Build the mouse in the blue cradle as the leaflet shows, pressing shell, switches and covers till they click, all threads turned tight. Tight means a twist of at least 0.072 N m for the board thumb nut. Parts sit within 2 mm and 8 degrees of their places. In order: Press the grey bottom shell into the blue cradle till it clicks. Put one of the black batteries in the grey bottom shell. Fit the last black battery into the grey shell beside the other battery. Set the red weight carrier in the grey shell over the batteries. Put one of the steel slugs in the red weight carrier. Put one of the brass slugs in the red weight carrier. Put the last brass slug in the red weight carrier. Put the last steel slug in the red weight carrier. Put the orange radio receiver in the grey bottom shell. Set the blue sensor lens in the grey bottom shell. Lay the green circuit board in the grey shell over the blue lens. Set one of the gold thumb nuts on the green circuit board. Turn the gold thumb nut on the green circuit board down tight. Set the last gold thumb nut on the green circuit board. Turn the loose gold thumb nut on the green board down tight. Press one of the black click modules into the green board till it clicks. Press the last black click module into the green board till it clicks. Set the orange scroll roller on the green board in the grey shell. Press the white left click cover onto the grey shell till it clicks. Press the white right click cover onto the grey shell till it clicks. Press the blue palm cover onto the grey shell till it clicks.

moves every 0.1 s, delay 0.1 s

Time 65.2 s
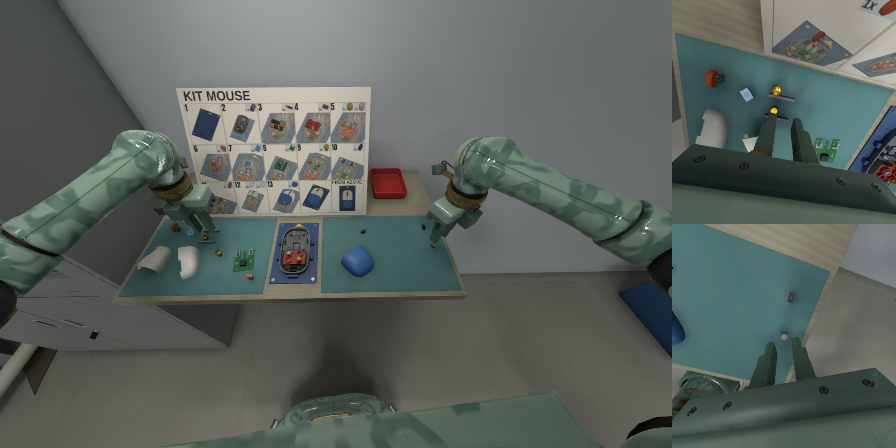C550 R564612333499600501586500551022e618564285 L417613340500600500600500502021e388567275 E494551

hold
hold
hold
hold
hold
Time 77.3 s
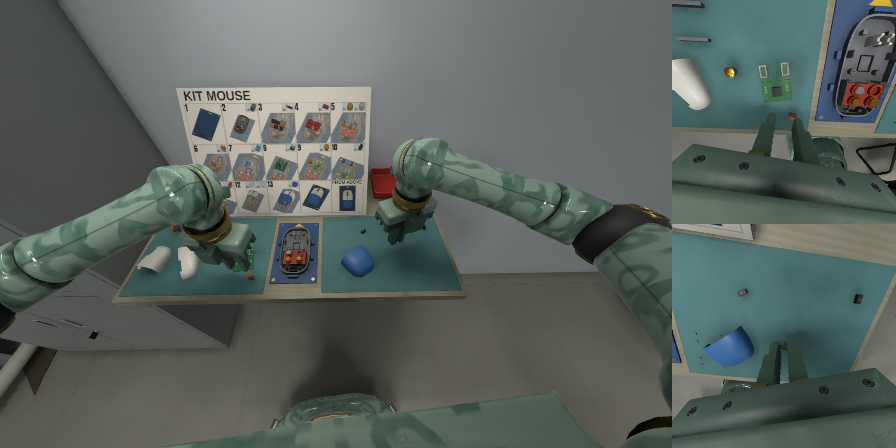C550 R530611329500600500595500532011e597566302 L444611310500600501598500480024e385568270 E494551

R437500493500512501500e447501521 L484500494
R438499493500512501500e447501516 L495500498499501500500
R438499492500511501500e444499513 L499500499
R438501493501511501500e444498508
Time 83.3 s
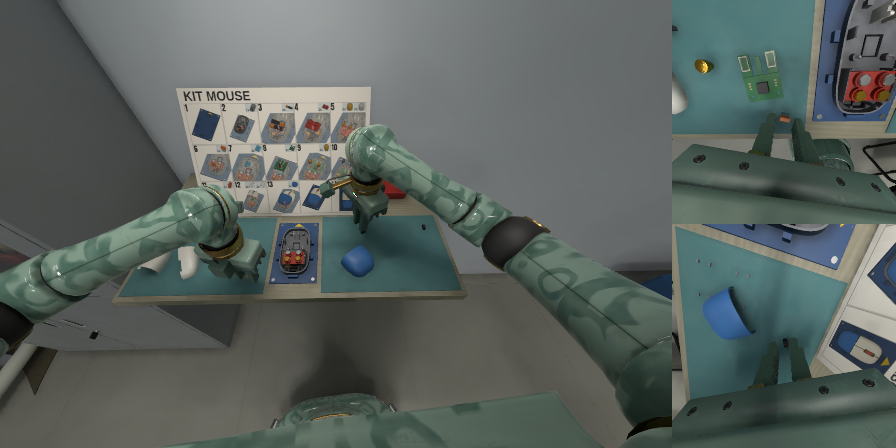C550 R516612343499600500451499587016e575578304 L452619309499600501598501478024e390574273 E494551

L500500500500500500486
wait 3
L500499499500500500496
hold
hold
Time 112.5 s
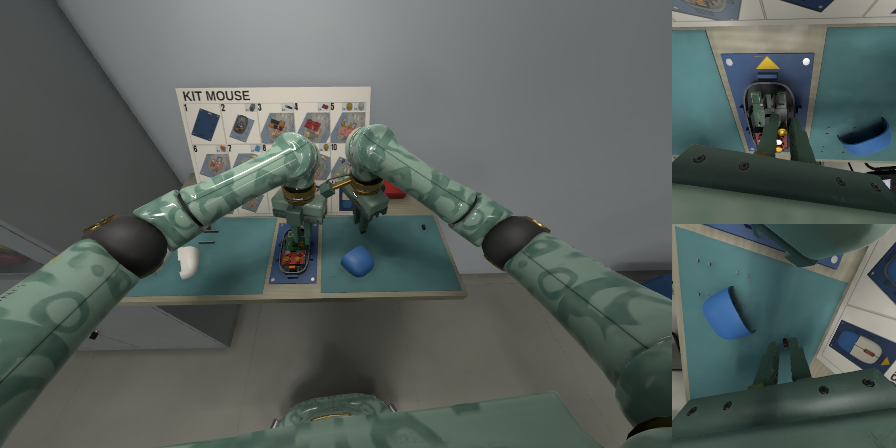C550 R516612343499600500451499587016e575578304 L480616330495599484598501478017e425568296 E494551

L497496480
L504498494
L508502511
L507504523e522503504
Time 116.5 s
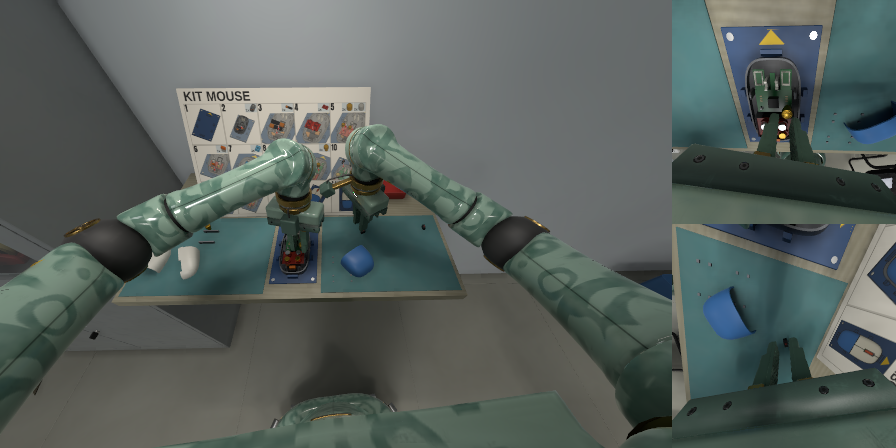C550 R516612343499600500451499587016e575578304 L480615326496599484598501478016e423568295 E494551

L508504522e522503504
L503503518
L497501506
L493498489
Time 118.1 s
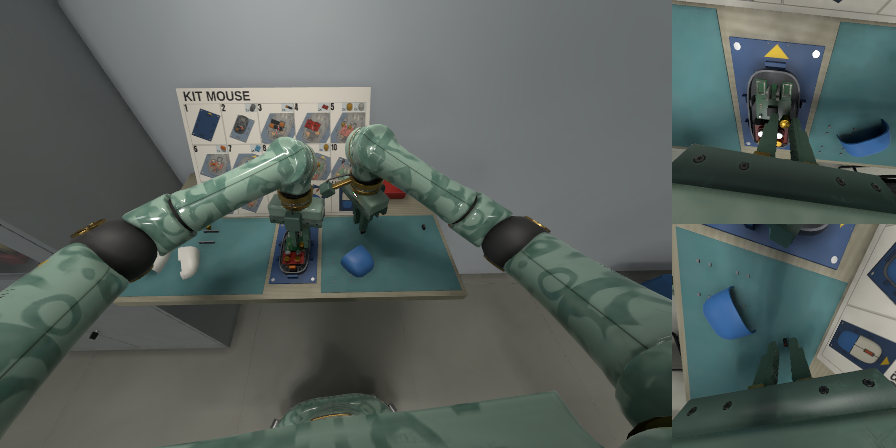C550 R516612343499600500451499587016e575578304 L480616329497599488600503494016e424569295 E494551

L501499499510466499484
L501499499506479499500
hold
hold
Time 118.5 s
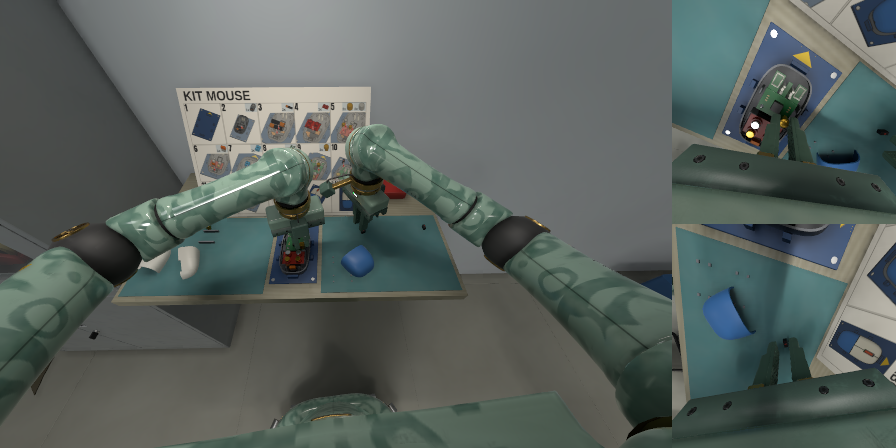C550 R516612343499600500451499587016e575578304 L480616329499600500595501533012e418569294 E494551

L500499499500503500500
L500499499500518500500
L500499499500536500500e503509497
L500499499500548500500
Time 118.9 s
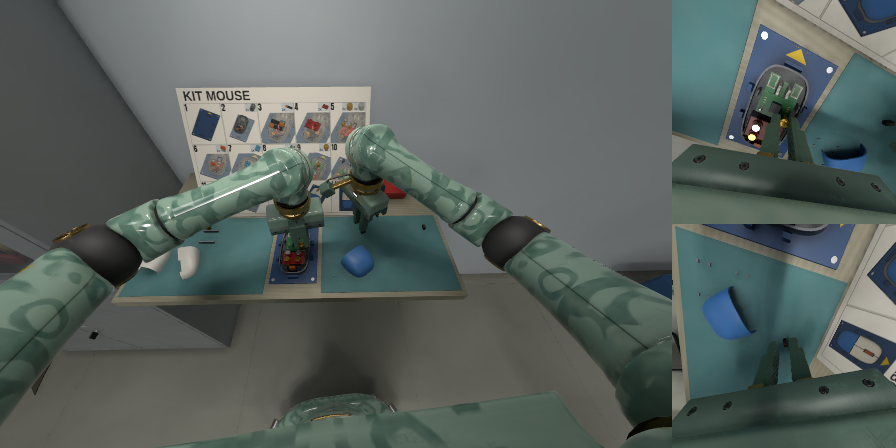C550 R516612343499600500451499587016e575578304 L480616329499600500600501506012e419570293 E494551

L500499499500553500500
L500500500500550500500e505511496
L500500500500544500500
L500500499500526500500
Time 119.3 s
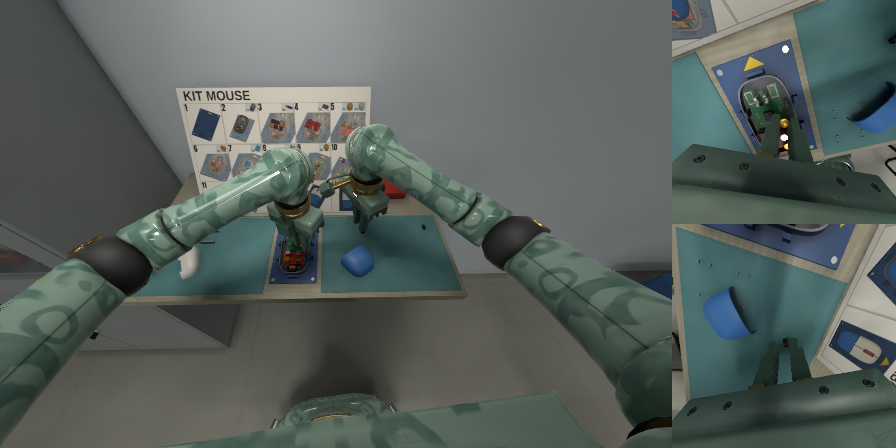C550 R516612343499600500451499587016e575578304 L480616329499600500578501438012e421575292 E494551

L500500499500509500500
hold
hold
hold
L500500499500508500500
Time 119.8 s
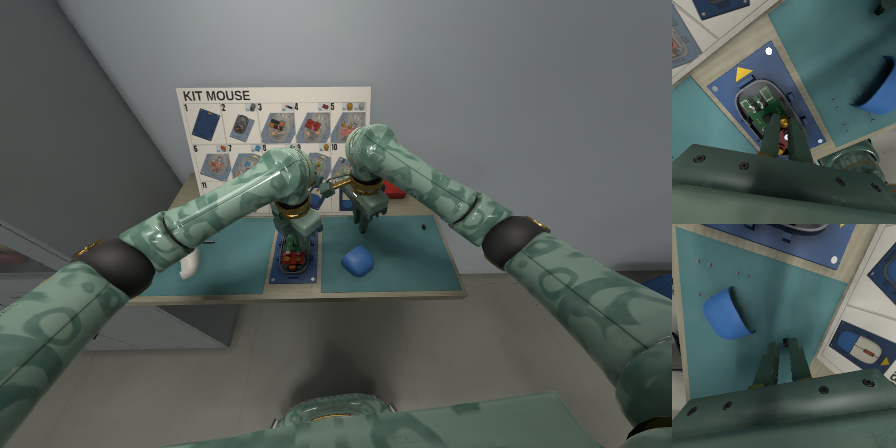C550 R516612343499600500451499587016e575578304 L480616329499600500573501432012e421575292 E494551

L500500500500514500500
L500500500500511500500
hold
hold
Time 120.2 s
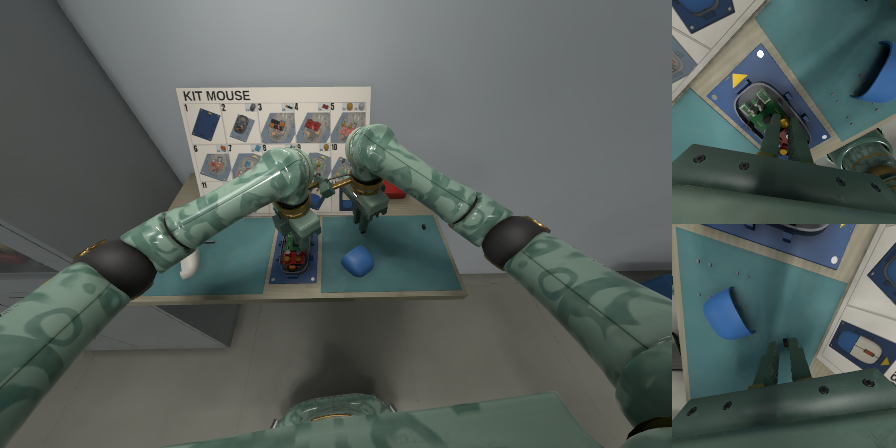C550 R516612343499600500451499587016e575578304 L480616329499600500563501422012e421575291 E494551

hold
hold
L500500500500500500510
L500500500500500500505
L500499499
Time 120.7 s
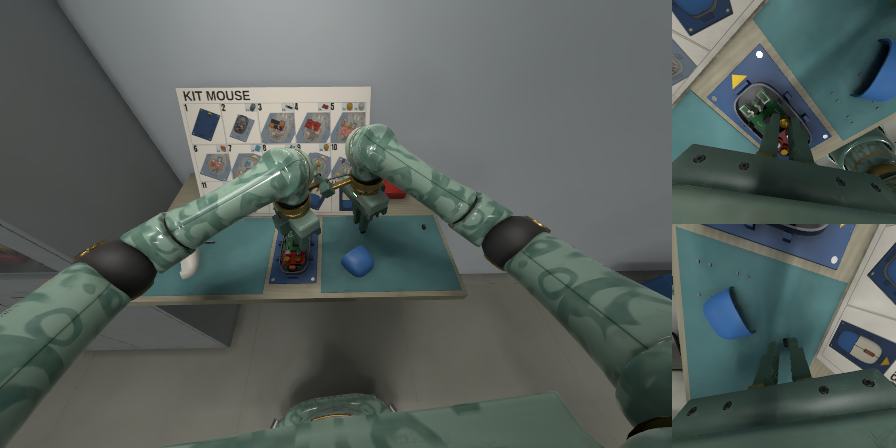C550 R516612343499600500451499587016e575578304 L480616329499600500563501422022e421575291 E494551

hold
L500498499
L500496500
L494494501500497500500
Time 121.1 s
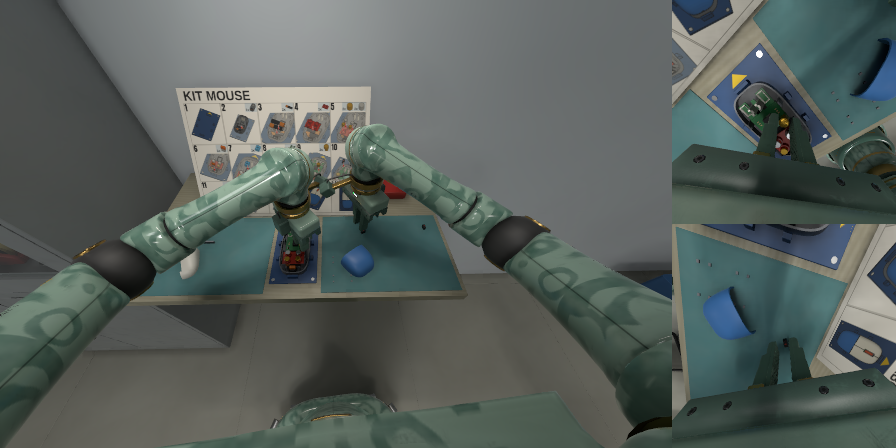C550 R516612343499600500451499587016e575577304 L480615329499600500563501422017e421575292 E494551

L484493504500493500500
L469495508500488499500e480498493
L454498512500482499500e471499488
L443500515500478500507e467497486
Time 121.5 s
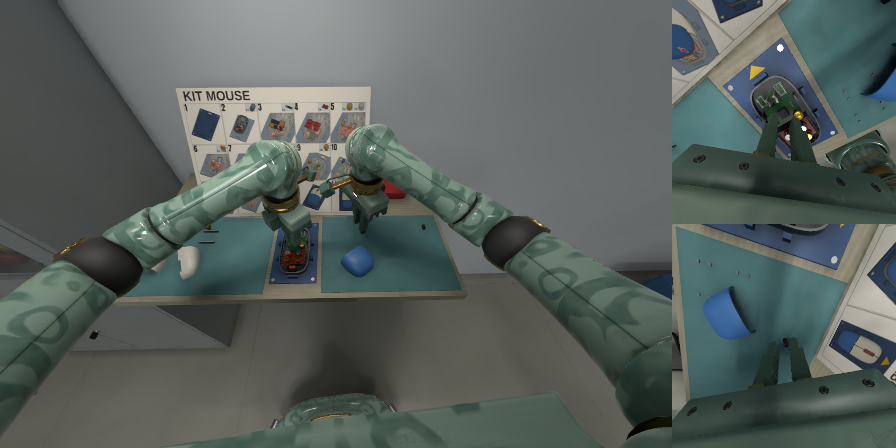C550 R516612343499600500451499587016e575578304 L470613332500600500573500431017e412574289 E494551

L438499516500476501500e467495486
L439499516500476500500
L438500516500475500500
L438500516500475501500
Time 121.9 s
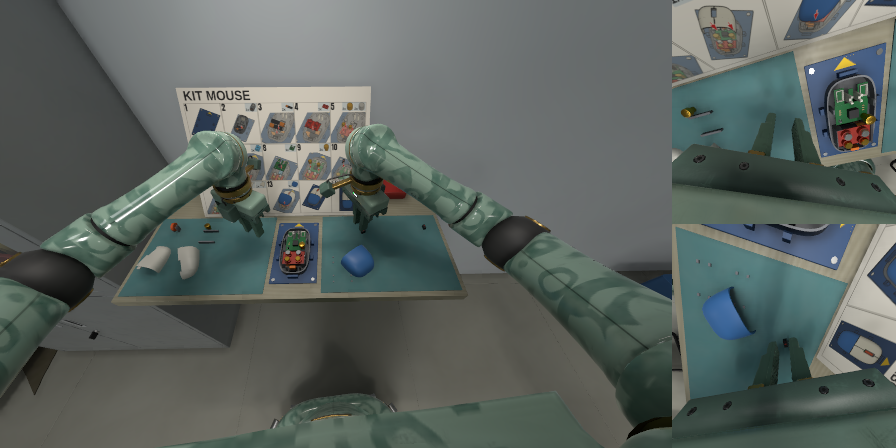C550 R516612343499600500451499587016e575577304 L444613339500600500593500462024e399571283 E494551

L440499516500476501500
L448499514500479500500e489496492
L460500510501485500500
L474500506501490501500
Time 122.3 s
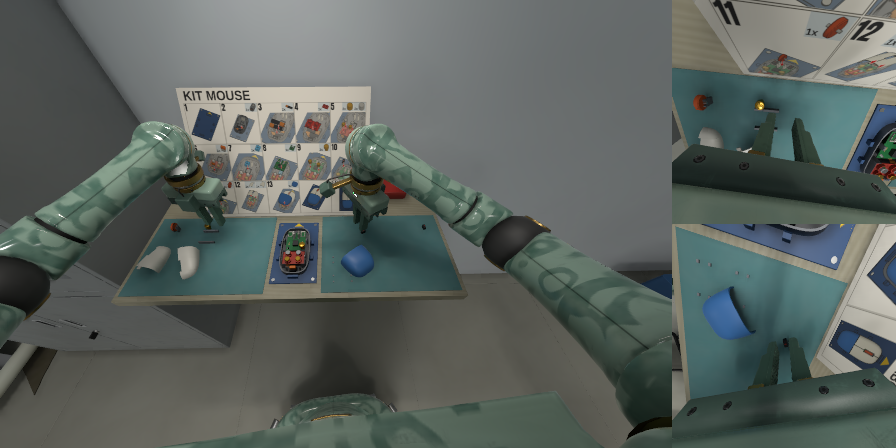C550 R516612343499600500451499587016e575578304 L422613345500600499600500492024e394568280 E494551

L489499503
L498499501500499501500
hold
hold
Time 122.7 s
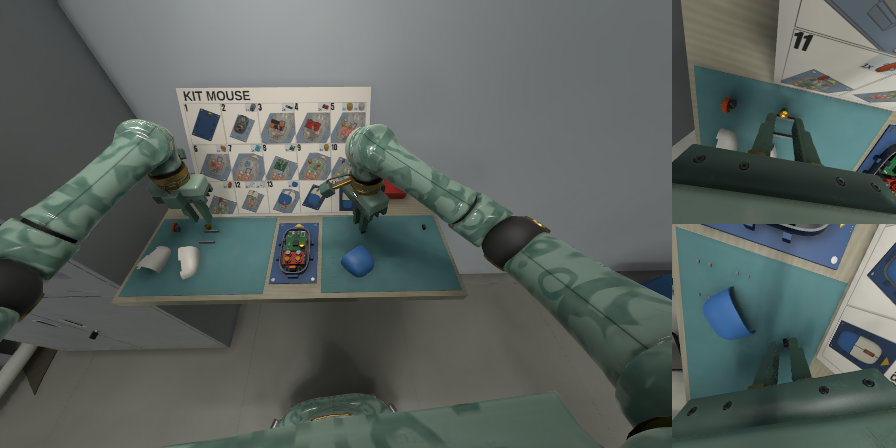C550 R516612343499600500451499587016e575578304 L415613347499600500600501502024e393568279 E494551

hold
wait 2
L500502499
L500506499
L500510500
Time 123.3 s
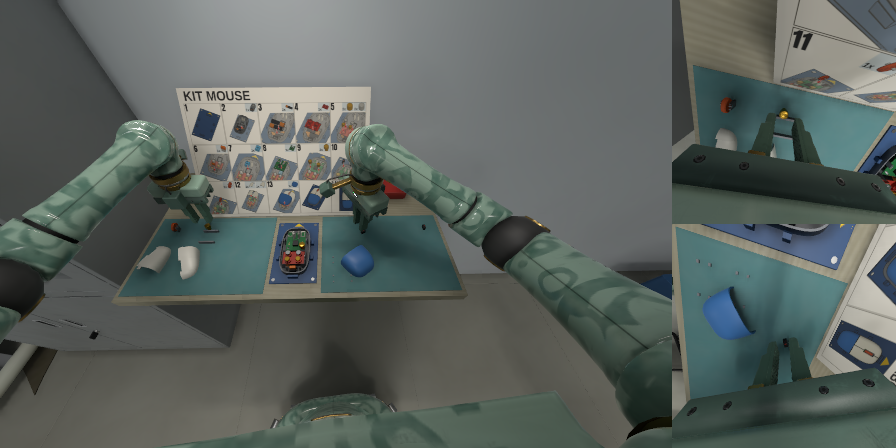C550 R516612343499600500451499587016e575578304 L415615347499600500600501501024e393568279 E494551

L500513500
L500511499
L500507499
hold
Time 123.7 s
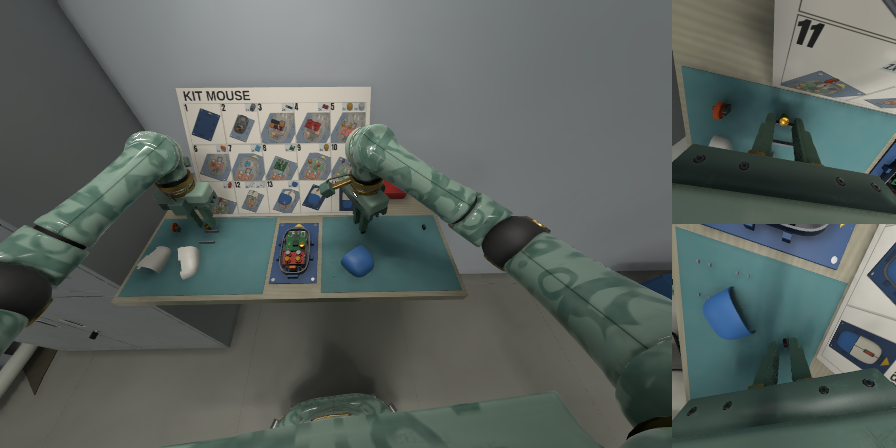C550 R516612343499600500451499587016e575578304 L415619347499600500600501501024e394571279 E494551

L500501500
L500500500500500500484
hold
hold
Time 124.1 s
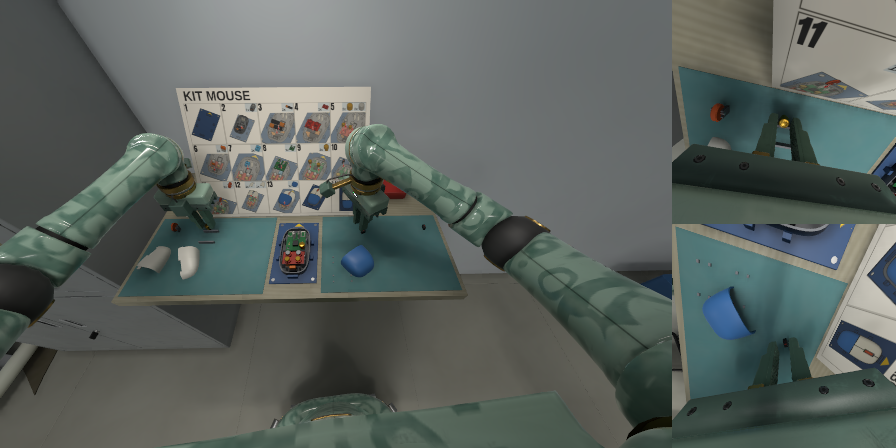C550 R516612343499600500451499587016e575578304 L415620347499600500600501501012e394571279 E494551

hold
hold
L500499499500500500495
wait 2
L501496499
L504491498500498500500
L517486495500492500500
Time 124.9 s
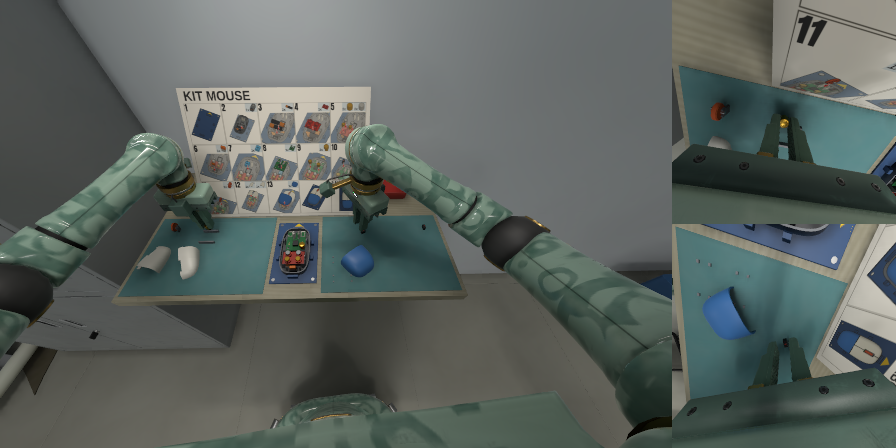C550 R516612343499600500451499587016e575578304 L415619347499600500600501502012e394570279 E494551

L532483490501486500500
L547487485500479500500
L556494482500474499500
L560497481500472499500
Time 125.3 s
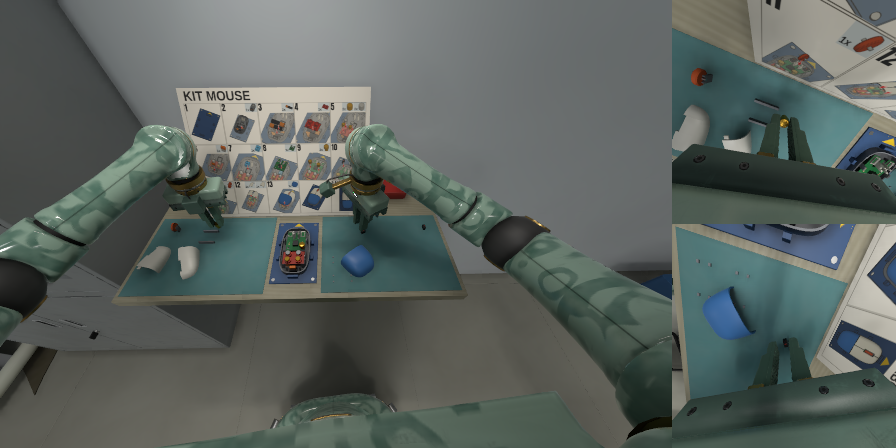C550 R516612343499600500451499587016e575578304 L431613342499600501596501527012e395568281 E494551

L561499480500472499500e519499515
L561499480499473499500e523499517
L560499481500473499500e526497518
L550499484500477499500e524496516
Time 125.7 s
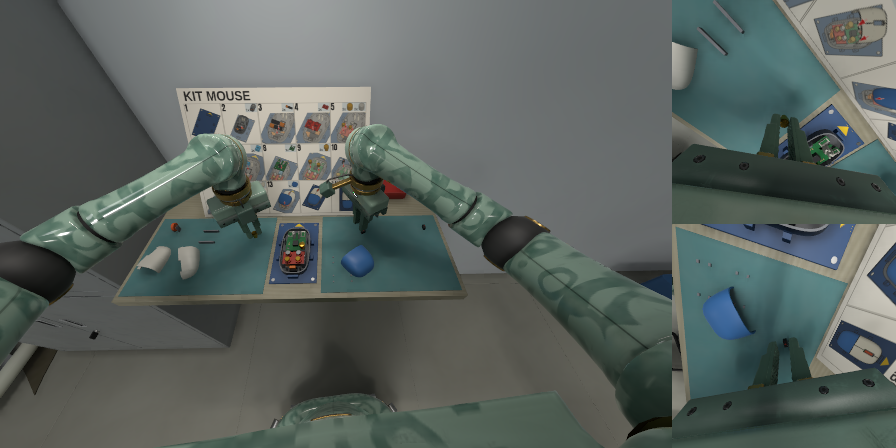C550 R516612343499600500451499587016e575578304 L457613334499600501577501564012e404567288 E494551

L539499487500482499500e520497512
L523499492500489499500
L509499497500496500500
hold
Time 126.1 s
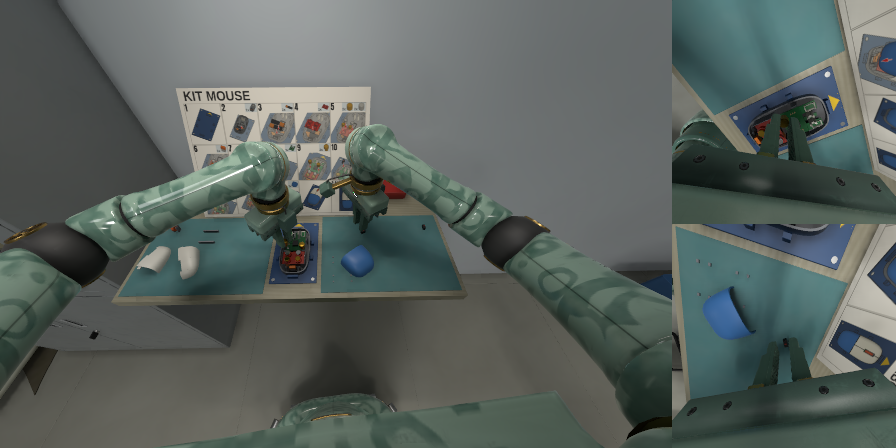C550 R516612343499600500451499587016e575578304 L471613329499600501561500579012e410566292 E494551

hold
hold
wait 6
L500501500
L500502499
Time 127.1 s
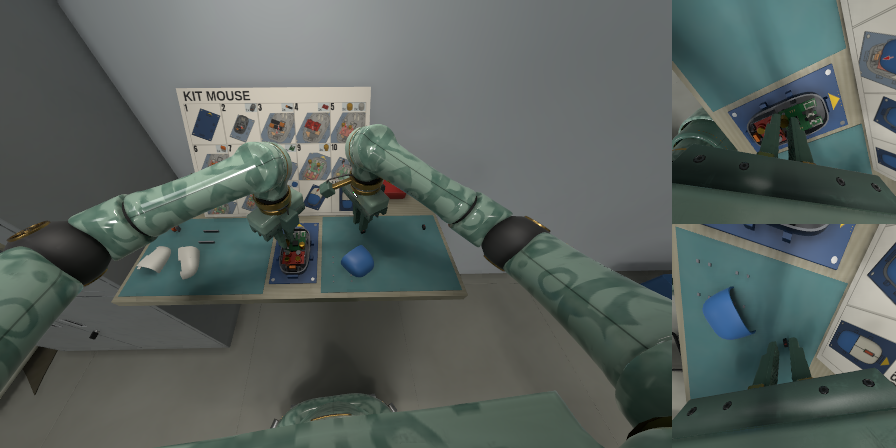C550 R516612343499600500451499587016e575578304 L471613329499600501560500580012e410566292 E494551

L500504499
L499505499
L500504500
L500502500
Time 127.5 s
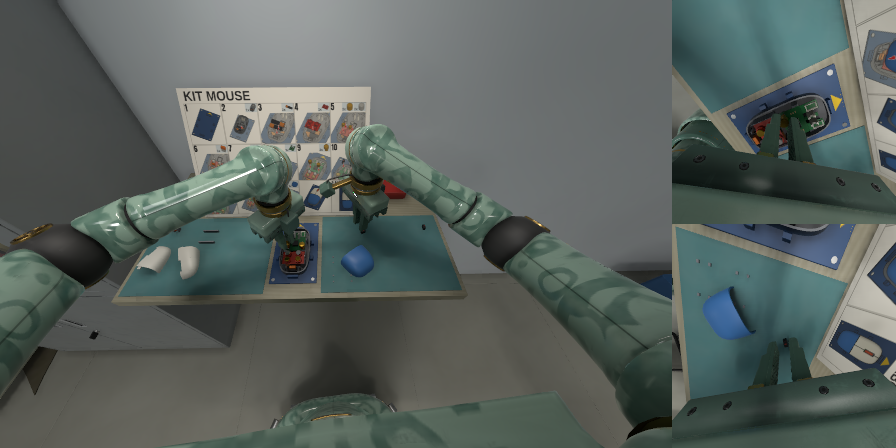C550 R516612343499600500451499587016e575578304 L471615329499600500560500580012e410567291 E494551

hold
hold
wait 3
L500500500500510500500
L500500500500522500500
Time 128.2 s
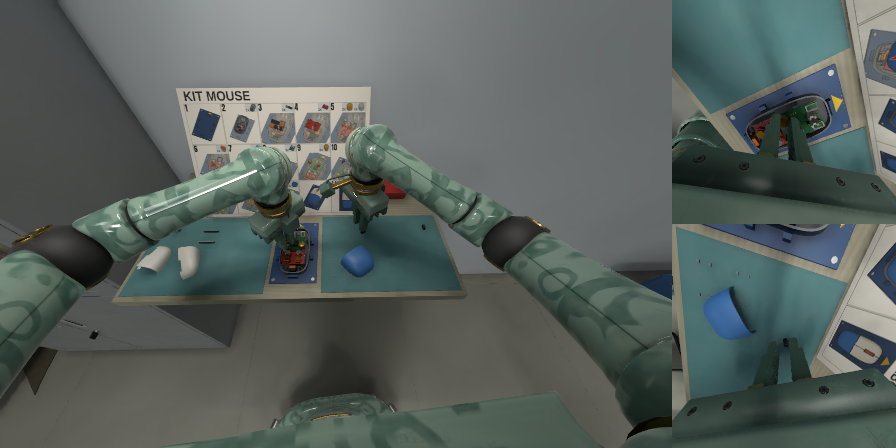C550 R516612343499600500451499587016e575578304 L471615329499600500562500578012e411567291 E494551

L500500499500530500500
L500501499500535500500e503510497
L500501499500532500500
L500501499500525500510
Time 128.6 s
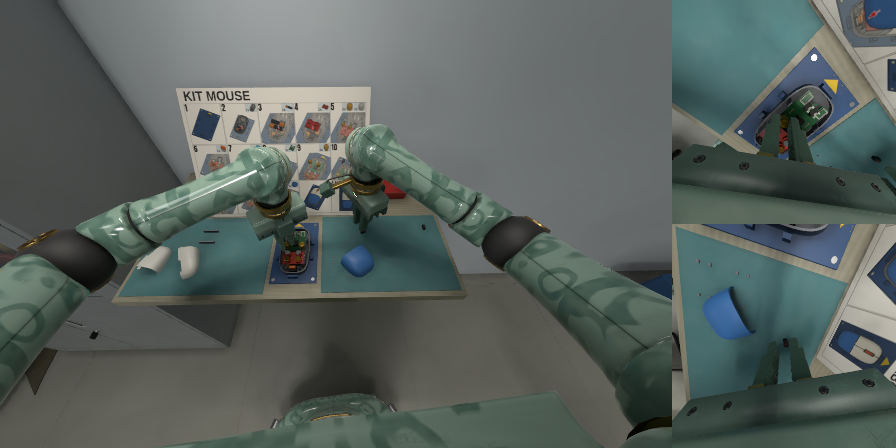C550 R516612343499600500451499587016e575578304 L471615329499600500591500542012e411570290 E494551

L500501499500515500504
hold
hold
L501499500499500500500
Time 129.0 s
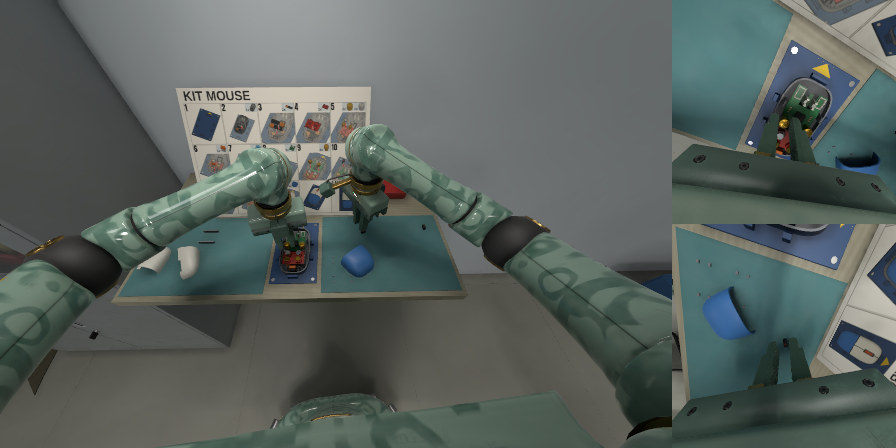C550 R516612343499600500451499587016e575578304 L471616329499600501597500525016e412571290 E494551

L500499500495500499500
L500500499491500498500
L501500499489500497500
L500499500490500497500
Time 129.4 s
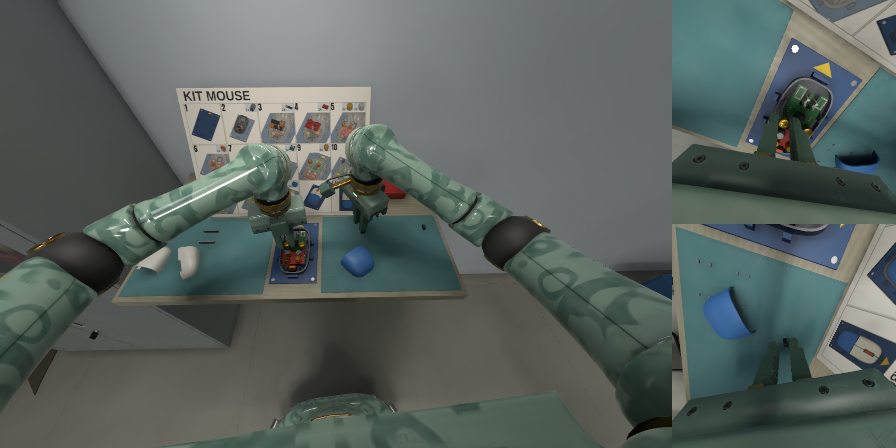C550 R516612343499600500451499587016e575578304 L471616329501600491597501525016e413569292 E494551

L498499500494499498500
L498499497
L499498492500500500500
L501498487
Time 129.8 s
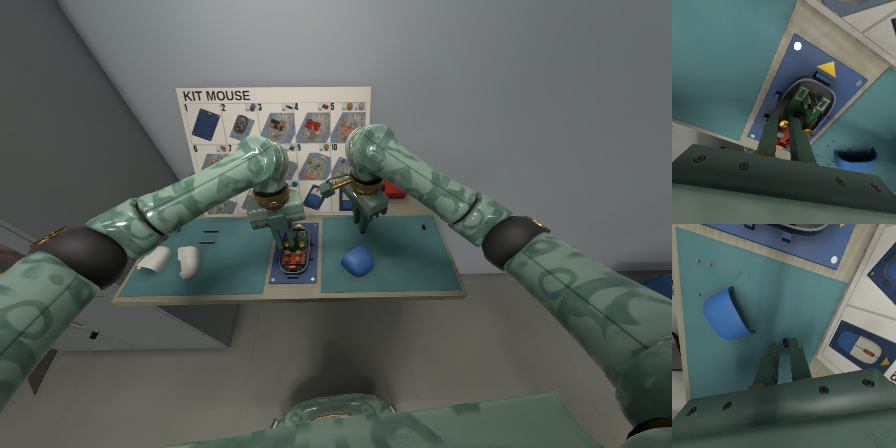C550 R516612343499600500451499587016e575578304 L471615328504599483597500525016e413569292 E494551

L504498490
L505499499e506502502
L501502514e512503503
L496504523e512502504
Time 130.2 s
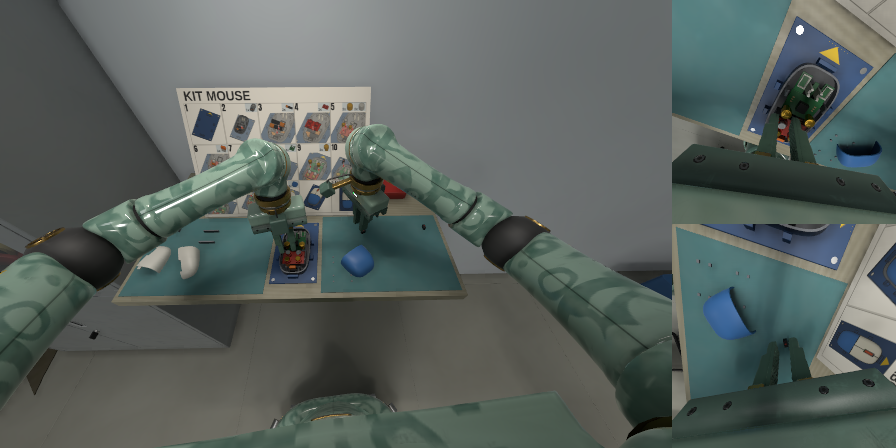C550 R516612343499600500451499587016e575578304 L473615326504599484597500525016e413569292 E494551

L494503517
L494501504
L499497486
L504495475
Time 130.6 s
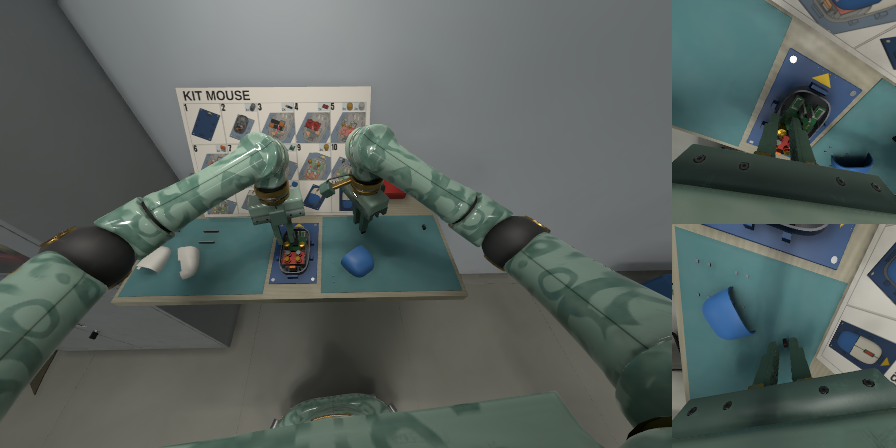C550 R516612342499600500451499587016e575577304 L470616331504599483597501525017e414569292 E494551

L506496482
L506499496
L502502512
L496504523
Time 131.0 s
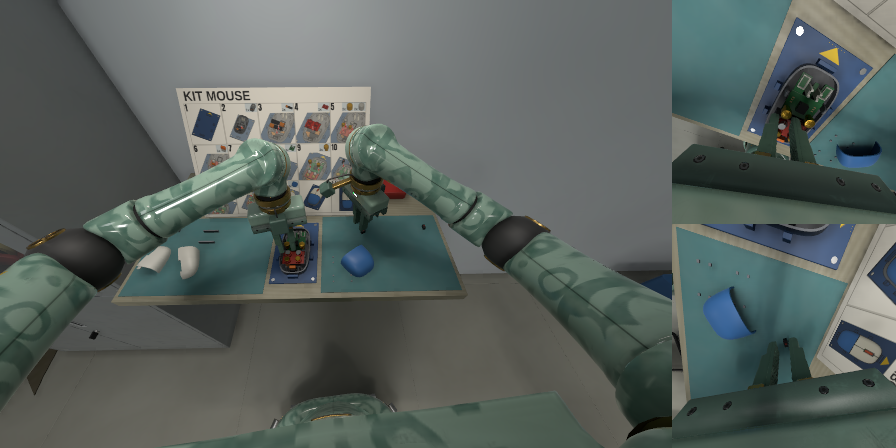C550 R516612343499600500451499587016e575578304 L473615327504599484597501525017e414569292 E494551

L494503518
L494501504
L499497486e491503495
L504494475e490502495
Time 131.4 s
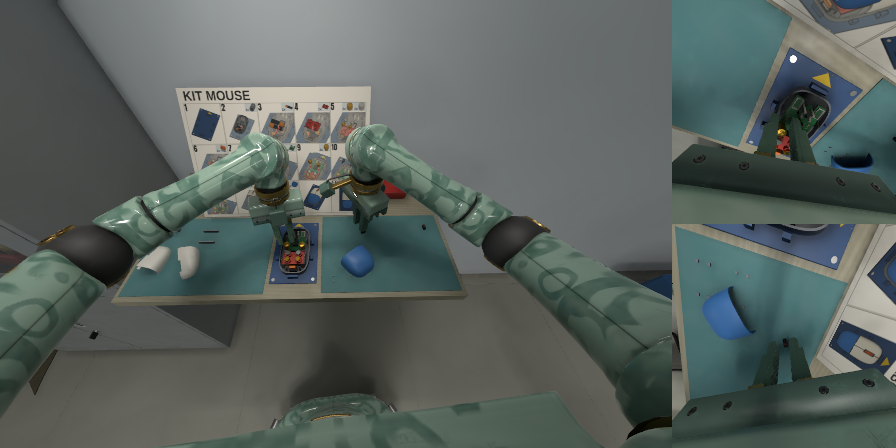C550 R516612342499600500451499587016e575578304 L470616332504598483597501525016e415569292 E494551

L506496482
L506498496
L502502513
L496504523
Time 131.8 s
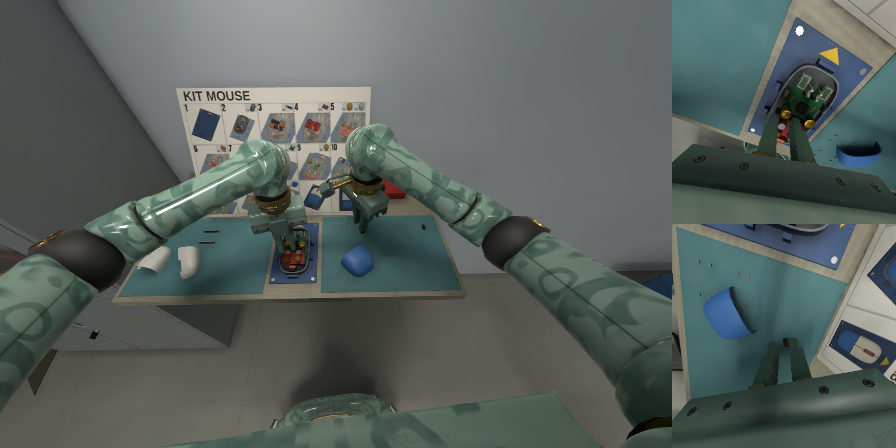C550 R516612343499600500451499587016e575578304 L472615327504599484597501525017e415569292 E494551

L494503516
L494501503
L499497486
L504495476
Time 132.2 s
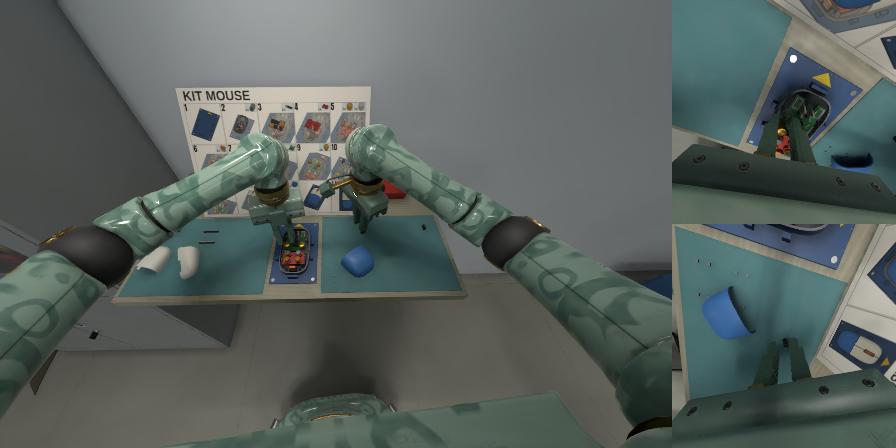C550 R516612343499600500451499587016e575578304 L470616331504599483597501525017e414569292 E494551

L506496482
L506498496e505502501
L502501512e511503503
L496504523
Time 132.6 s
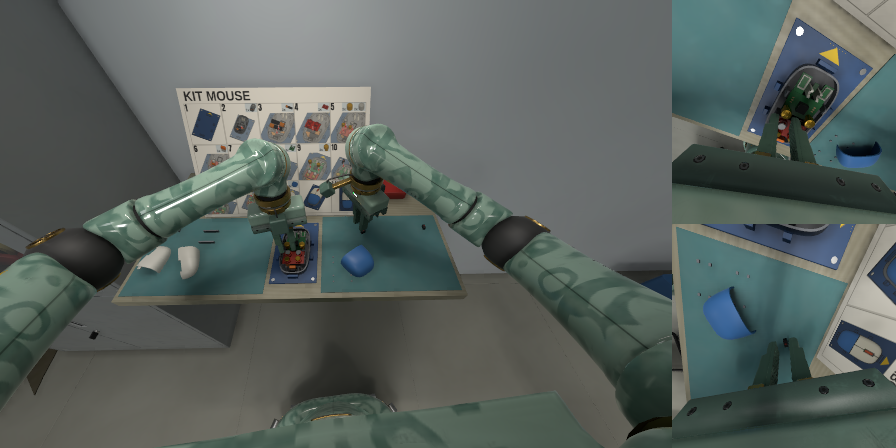C550 R516612343499600500451499587016e575578304 L473615327504599484597501525017e415569292 E494551

L494504517
L494501503
L499497486
L504495476
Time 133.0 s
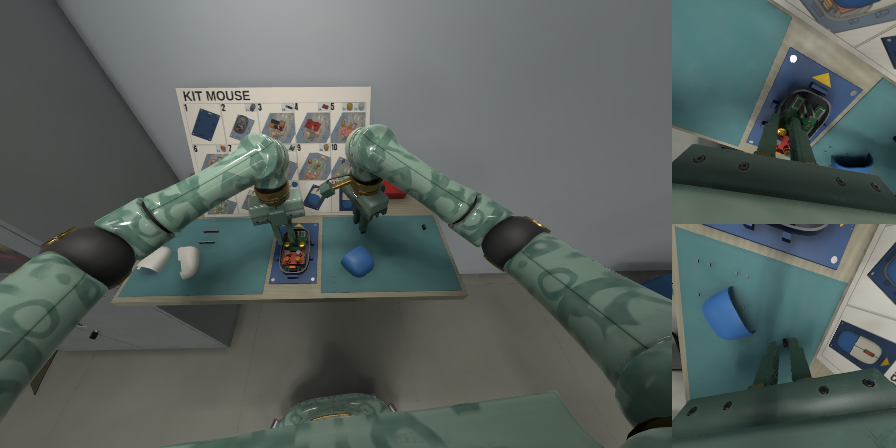C550 R516612343499600500451499587016e575578304 L470616332504598483597501525016e415569292 E494551

L503496481
hold
hold
hold
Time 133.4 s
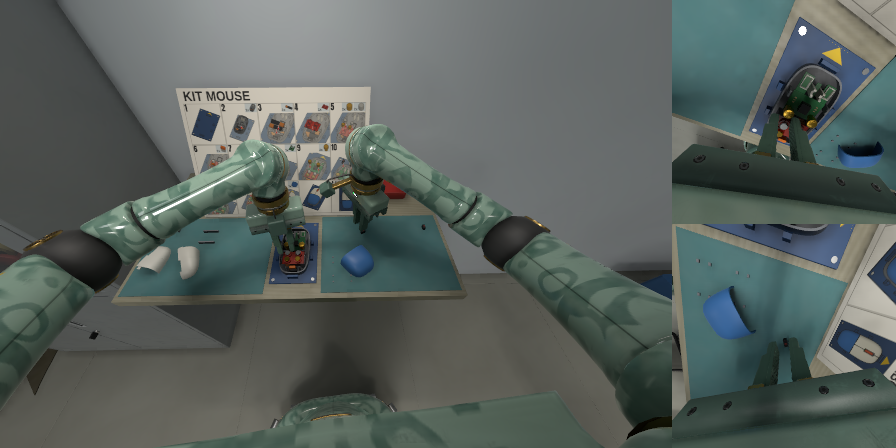C550 R516612343499600500451499587016e575578304 L471615325504599484597500525016e412569291 E494551

L503499501
L505500504
L502502514
L496504523e513503504
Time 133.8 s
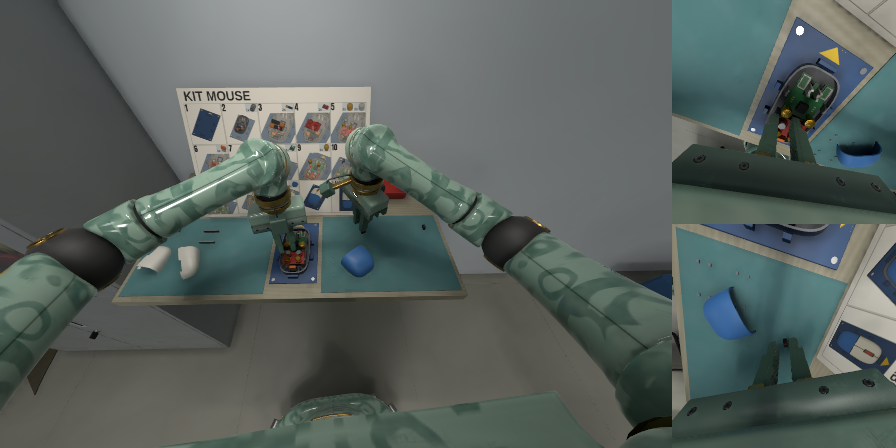C550 R516612343499600500451499587016e575578304 L473615326504599483597501525016e413569292 E494551

L494503517
L495501503
L499497486
L504495475
